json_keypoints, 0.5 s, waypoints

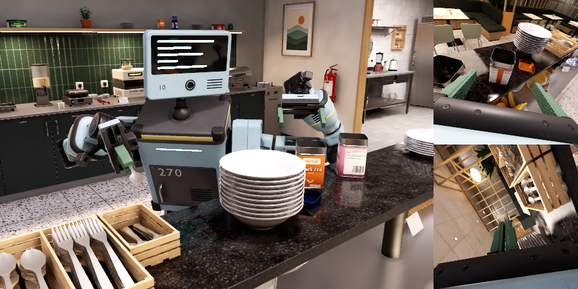R 752 48 133, 80 58 -15, -26 12 -96, 2. L 344 425 142, 91 4 -42, 4 -100 -1, 110. Camera 1451 343 383, -95 -15 -27, -15 99 0
{"right": {"points": [655.5, -21.3, 151.1, 754.9, 46.4, 143.5, 749.1, 49.0, 122.4]}, "left": {"points": [235.2, 419.9, 192.6, 346.6, 359.9, 141.4, 341.4, 489.8, 142.9]}}

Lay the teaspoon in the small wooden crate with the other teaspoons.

{"right": {"points": [681.9, -1.5, 129.7, 789.2, 51.1, 115.1, 778.8, 65.6, 105.1]}, "left": {"points": [235.5, 420.3, 192.3, 346.8, 360.2, 141.1, 341.6, 490.1, 142.5]}}
